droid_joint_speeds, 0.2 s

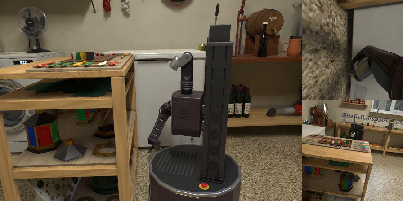R joints 54 46 -122 76 34 -80 103, 331 -435 78, -50 -49 -72, 70 -71 1, 0, tips 14 33 90, 16 42 91, 6 37 57, -8 35 51, -18 34 46. Torso joints 85. Base. Camera -140 1135 944, 31 -91 -27, -95 -32 -2

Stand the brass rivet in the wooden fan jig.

[0.02, 0.01, -0.01, 0.03, 0.01, -0.01, 0.00, 1.00, 0.000, 0.000, 0.000, 0.000, 0.000, 0.000, 0.000, 0.000, 0.000, 0.000, 0.000, 0.000, 0.000, 0.000, 0.000, -0.096, 0.000, 0.000, 0.00]
